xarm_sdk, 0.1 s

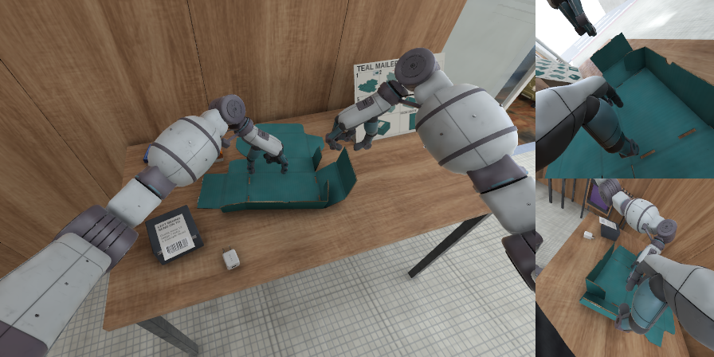R 747 -207 978, 1 1 -100, -5 100 1, 18, tips 24 31 133, 25 84 135, 9 54 92. L 781 27 847, 2 -1 -100, -3 100 -1, 60, tips 22 -3 154, 21 -113 154, 8 -55 93. Base. Head 2 48. Camera 191 3 1449, 67 3 -74, 4 -100 0
right.set_servo_cartesian([747.2, -207.1, 978.0, 179.7, 0.6, -177.3])
right.set_gripper_position(128)
right.move_thumb(24.4, 31.0, 133.5)
right.move_index(25.4, 84.3, 135.0)
right.move_middle(8.6, 54.3, 92.5)
left.set_servo_cartesian([780.9, 27.0, 847.2, -179.5, 0.9, -178.2])
left.set_gripper_position(428)
left.move_thumb(21.6, -3.3, 153.7)
left.move_index(21.3, -112.6, 154.3)
left.move_middle(8.4, -54.6, 92.6)
base.move(0.0, 0.0, 0.0)
head.move(2.3, 47.6)

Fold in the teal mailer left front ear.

right.set_servo_cartesian([744.1, -206.2, 976.0, 179.7, 0.5, -177.3])
right.set_gripper_position(127)
right.move_thumb(24.4, 31.3, 133.5)
right.move_index(25.8, 83.9, 134.7)
right.move_middle(8.6, 54.4, 92.4)
left.set_servo_cartesian([780.7, 26.9, 845.2, -179.5, 0.9, -178.2])
left.set_gripper_position(426)
left.move_thumb(21.5, -3.8, 153.6)
left.move_index(21.3, -112.9, 154.2)
left.move_middle(8.4, -54.6, 92.7)
